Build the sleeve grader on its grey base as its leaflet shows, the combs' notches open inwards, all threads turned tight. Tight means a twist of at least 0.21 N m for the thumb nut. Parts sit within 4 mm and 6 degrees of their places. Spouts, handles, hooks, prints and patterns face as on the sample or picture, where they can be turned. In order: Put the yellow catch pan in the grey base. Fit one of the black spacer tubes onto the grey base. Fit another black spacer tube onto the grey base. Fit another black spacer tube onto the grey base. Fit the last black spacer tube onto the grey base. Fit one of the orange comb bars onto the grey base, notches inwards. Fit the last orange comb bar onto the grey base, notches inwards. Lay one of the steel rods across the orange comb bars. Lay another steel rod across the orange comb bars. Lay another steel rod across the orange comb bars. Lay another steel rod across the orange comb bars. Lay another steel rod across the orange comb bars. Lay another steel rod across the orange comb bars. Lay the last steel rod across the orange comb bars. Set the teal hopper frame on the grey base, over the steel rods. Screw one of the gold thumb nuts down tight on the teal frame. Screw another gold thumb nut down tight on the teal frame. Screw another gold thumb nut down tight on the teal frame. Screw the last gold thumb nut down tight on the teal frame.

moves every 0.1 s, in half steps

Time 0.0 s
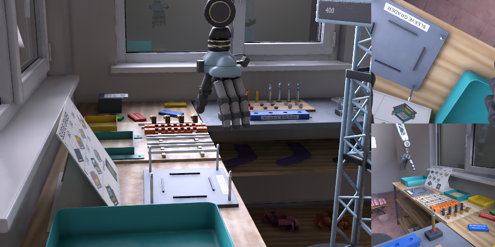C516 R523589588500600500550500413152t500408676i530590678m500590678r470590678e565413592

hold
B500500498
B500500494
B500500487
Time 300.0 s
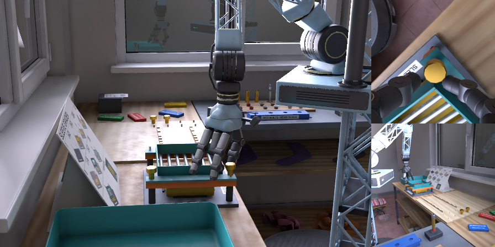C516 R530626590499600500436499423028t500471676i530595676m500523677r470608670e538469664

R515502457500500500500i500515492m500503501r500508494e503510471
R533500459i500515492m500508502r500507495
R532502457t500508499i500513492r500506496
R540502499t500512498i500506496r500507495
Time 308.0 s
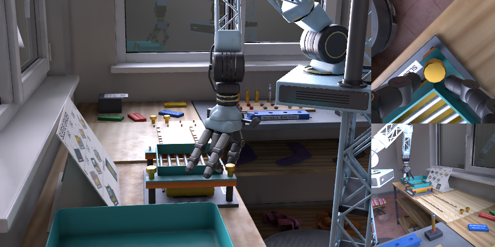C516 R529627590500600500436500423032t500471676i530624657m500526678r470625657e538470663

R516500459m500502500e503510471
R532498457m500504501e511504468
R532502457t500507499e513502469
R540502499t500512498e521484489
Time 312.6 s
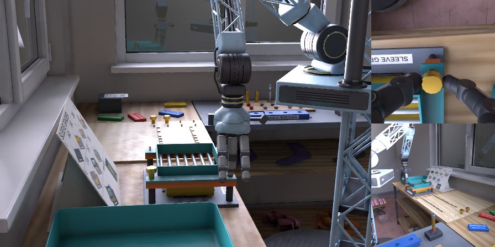C516 R532627587499600500501500400025t500474676i530623658m500521678r470623658e532474667

Ri500492506r500492506
Rt500524490i500492506r500492506
R500498500500508500500i500492506r500492506
R500498500500522500500i500492505r500492505e504498498
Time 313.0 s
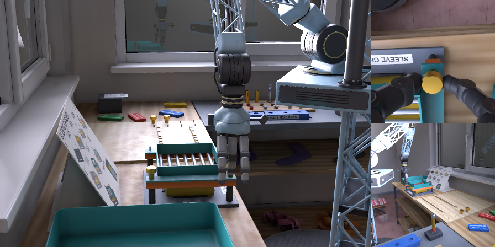C516 R532627587499600500499500400023t500475675i530613666m500521677r470612667e532474667

R501498502500534500500i500492505m500465483r500492505
R501498502500538500500i500492505r500492505
R501498502500540500500i500492505r500492505
R501498502500540500500i500492504r500492504
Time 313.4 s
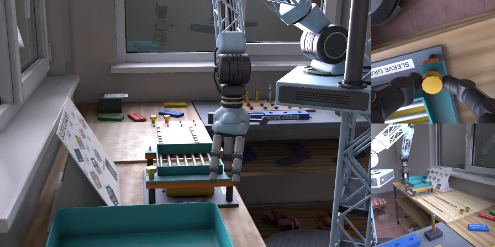C516 R532627587500600500475500403023t500475675i530603672m500521677r470603673e534473665

R501498502500534500500
R500498500500524500500i500496502
R500498500500516500500i500496502r500497501
R500500500500496500500
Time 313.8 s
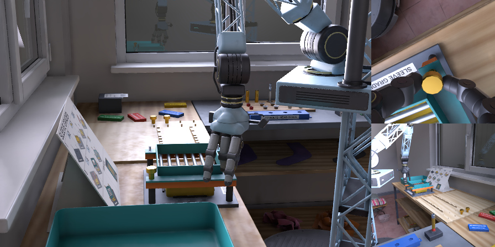C516 R532627587500600500459500409023t500475675i530597676m500521677r470597675e536471664

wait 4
Rt500514495m500478491
Rt500502499m500496499
Rt500499500m500501500
hold
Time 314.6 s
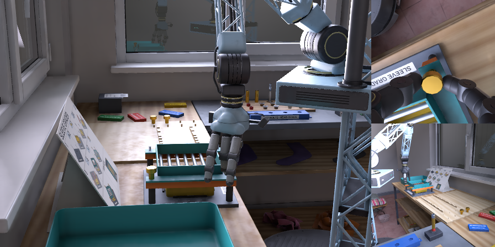C516 R532627587500600500462500407026t500473675i530595677m500523678r470595676e536471664

R501500502t500499500
Rm500501500
Rt500496500m500503500
Rt500493500i500514493m500508500r500513493
Rt500494500i500517491r500517491
Rt500497500i500521487m500505500r500517490
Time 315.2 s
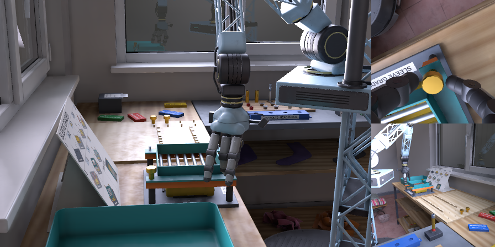C516 R532627587500600500462500407038t500468676i530605672m500529678r470605671e536471664

R500494500i500517487r500516489
R500478500r500513490
R500464500i500508493r500510492
R500454504i500505496
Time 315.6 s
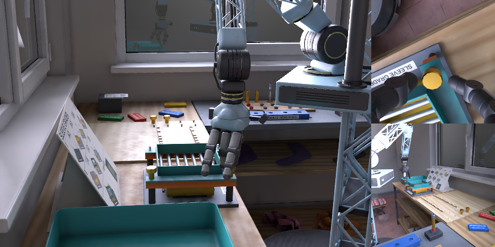C516 R532623587500600500462500407041t500467676i530621659m500531678r470622659e538469666

R496458517r500503498
R491468541500502500500
R481482570500506500500
R472492602500508500500e509472574
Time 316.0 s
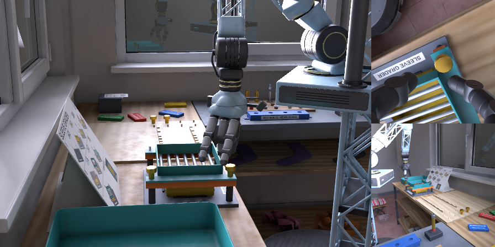C516 R530617594499600500461499408041t500467676i530625657m500531678r470625657e541463673

R468496623500508500500
R465498633499510498500
R467500632502510499500
R465500633502510499500
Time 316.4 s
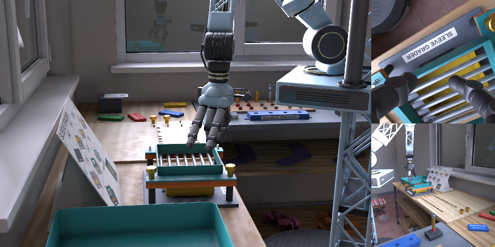C516 R524616620499600499455499411041t500467676i530625657m500531678r470625657e544457691

R466500635502510499500
R465500637502510499500e521486589
R464500635502510499500
R463500633500510500500
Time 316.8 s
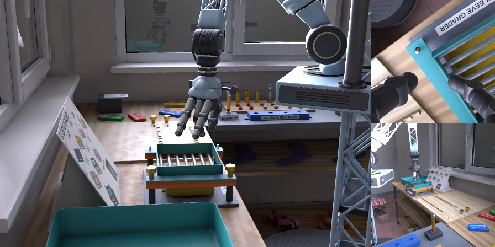C516 R516617647500600500449500414041t500467676i530625657m500531678r470625657e549454708

R465498633500510500500
R465500633502510499500
R465500633502510499500
R465500633502510499500
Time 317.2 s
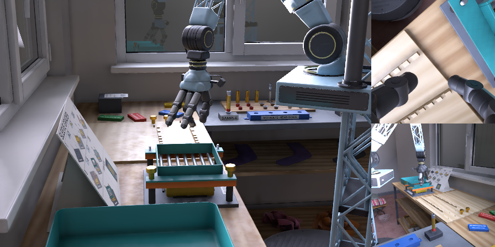C516 R510617674500600499443500418041t500467676i530625657m500531678r470625657e554453724

R463498633501510502500e527504577
R463498633501510502500
R466500635502508499500
R466500635502508499500
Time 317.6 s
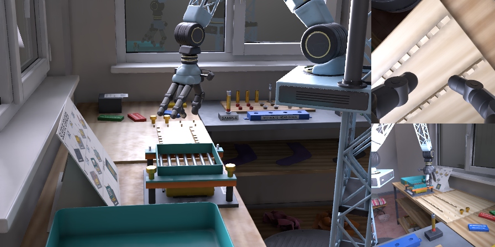C516 R502616702500600499438499422041t500467676i530625657m500531678r470625657e560454741

R465500633503510501500
R463500633501510502500
R465500633500510500500e523524568
R463500633502510499500e521528569
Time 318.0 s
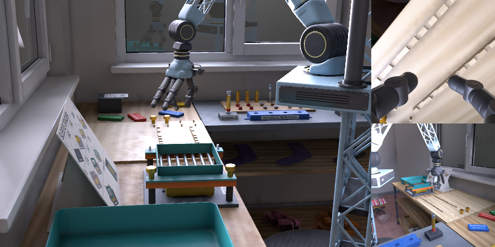C516 R495616729500600499433499426041t500467676i530625657m500531678r470625657e565458755

R463500633503510501500
R465500633503510501500
R465504633501510502500
R465510631500510500500
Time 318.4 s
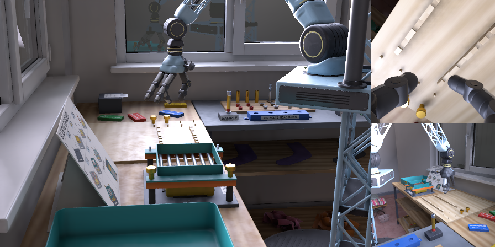C516 R488616756500600500428500431041t500467676i530625657m500531678r470624657e569465768

R467518626500508500500
R469532620503508501500e493554557
R472550606503508501500
R477568583503506501500
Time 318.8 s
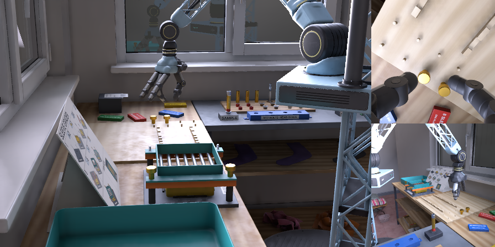C516 R482623781500600499424500435041t500467676i530625657m500531678r470624657e568476780

R481574555503504501500
R492562527
R497542508
R500520500
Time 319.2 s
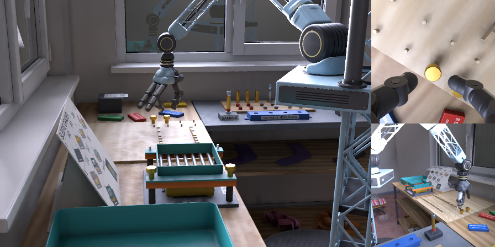C516 R480635789500600500422500437041t500467676i530625657m500531678r470624657e563485785

hold
hold
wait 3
R499500498
hold
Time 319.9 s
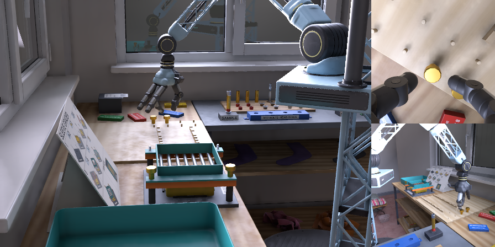C516 R480636789500600500423500437041t500467676i530625657m500531678r470624657e562485784

R499500498
hold
hold
R498508501
R497520503
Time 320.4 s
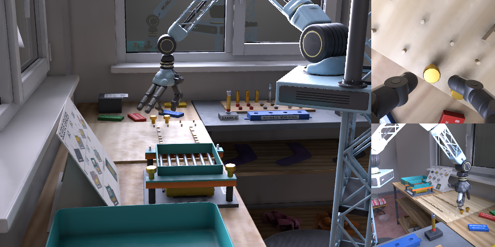C516 R479637789500600500423500437041t500467676i530625657m500531678r470624657e562486784

R496536506
R495544509
R497538508
R499528503
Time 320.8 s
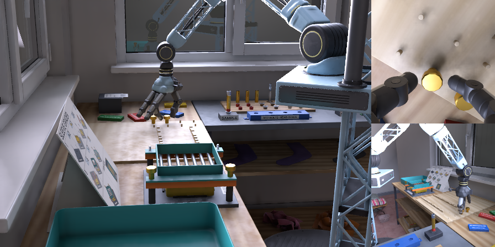C516 R478645790500600500423500437041t500467676i530625657m500531678r470624657e559491786

R501514502
hold
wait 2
Rt500503500m500497500
Rt500506500m500493500
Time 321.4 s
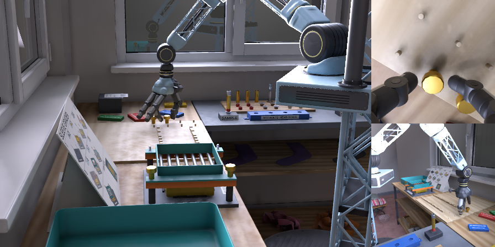C516 R478646790500600500423500437040t500467676i530625657m500531678r470624657e558492786

Rt500509500m500490500
Rt500511500m500489500
Rt500511500m500490500
Rt500501499i500499501m500496498
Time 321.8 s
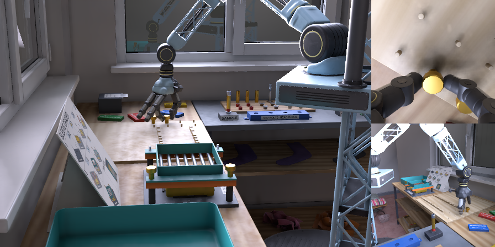C516 R478646790500600500423500437025t500475676i530625657m500523679r470624657e558492786

Rt500505497i500494505m500488494r500496503
Rt500509495i500493506m500480491r500492506
Rt500511496i500492506m500482493r500493506
Rt500513496i500492506m500482494r500492506
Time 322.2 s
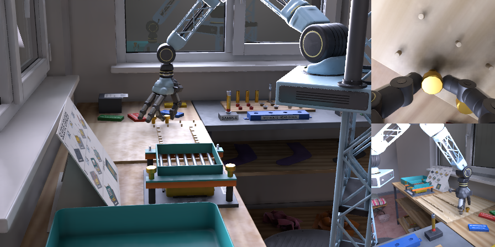C516 R479646790500600500423500437024t500474675i530618662m500521677r470618662e558492786

Rt500512496i500492506r500492506
Ri500492505r500492506
Ri500492505r500492505
Ri500492505r500492505
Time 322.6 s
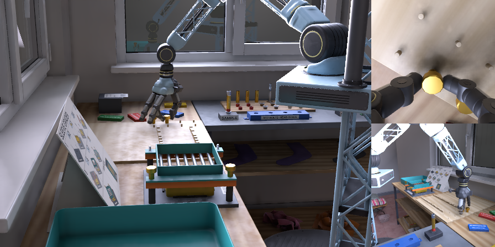C516 R478646790500600500423500437024t500475675i530609669m500522678r470611668e558492786

R500490500i500492505r500493504e509500505
R500476500i500492505r500493504e514490503
R500456500
R499438498i500496502r500495502
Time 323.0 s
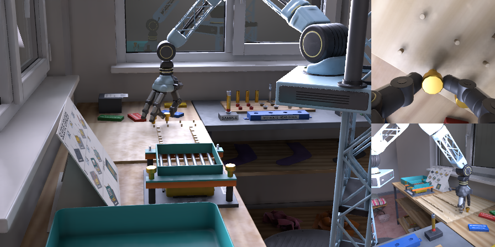C516 R479642790500600500423500437024t500475675i530599675m500522678r470601674e560490786

R499432481
R499442455500496500500r500497501
R496458420500492500500i500499500r500497501
R492470391499488498500
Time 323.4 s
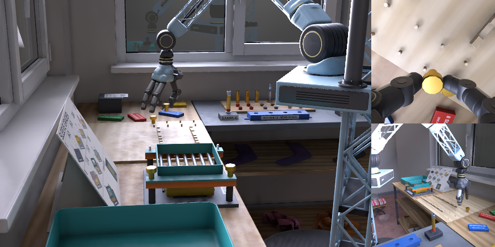C516 R478630782499600500424500435024t500475675i530597676m500522678r470597675e562481780

R494478373499484498500i500498500r500498501e479470453
R493484365500484500500e474474452
R494486362500484500500e470476447
R493488360498484501500
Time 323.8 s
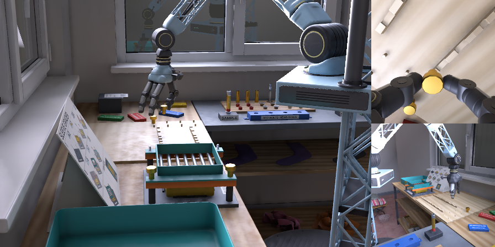C516 R477626755500600501432500427024t500475675i530595676m500522678r470595676e557475770

R494490362497484499500
R494488362499484498500
R493488360499484498500
R493488360500484500500e463492440
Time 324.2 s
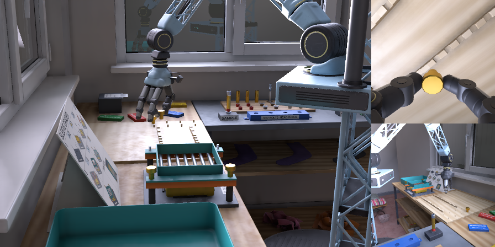C516 R475624727500600501441501420024t500475675i530595676m500522678r470595676e549471757

R492488363498486501500
R495488364498486501500
R493488360498484501500
R493488360500484500500
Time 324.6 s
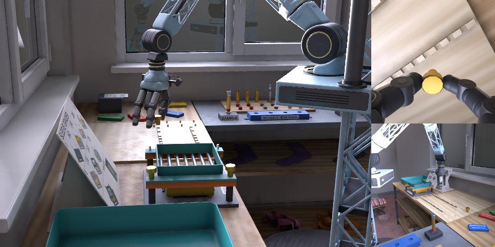C516 R474623702500600500448500415024t500475675i530595676m500522678r470595676e542470743

R494490362500484500500e459510437
R494490362497484499500
R492488363498484501500
R492486363498484501500
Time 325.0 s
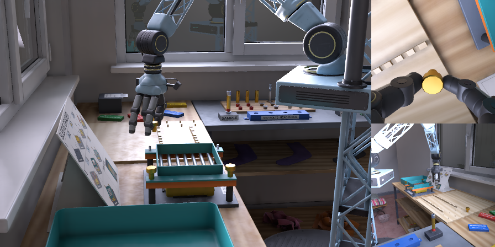C516 R472620671500600500459500409024t500475675i530595676m500522678r470595676e534472730

R493490367500486500500
R494492379500486500500e467522436
R496496405498488501500e473522450
R497502434498492501500e480518467
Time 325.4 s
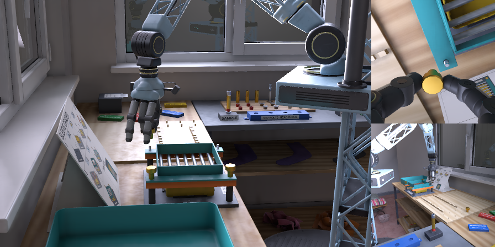C516 R471619646500600500469500405024t500475675i530595676m500522678r470595676e527476716

R497504467e487512479
R498502486e494506491
hold
hold
